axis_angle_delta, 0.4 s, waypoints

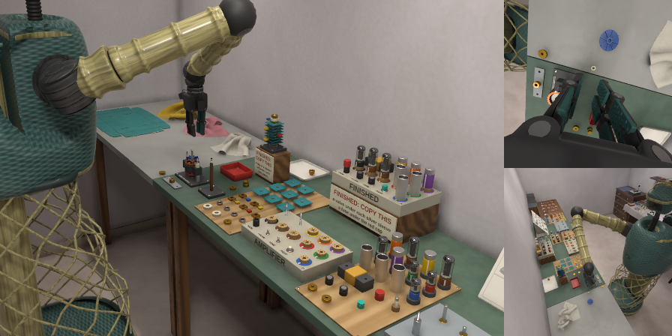R 596 16 164, 0 0 -100, 100 -1 0, 26. Base. Camera -321 -1737 819, 52 77 -38, 83 -55 2

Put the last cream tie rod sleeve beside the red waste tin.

position: -5.1 -11.5 -0.3; rotation: 0.20 0.98 0.07 0.5; gripper: 3.2
base: 0.0 0.0 0.0
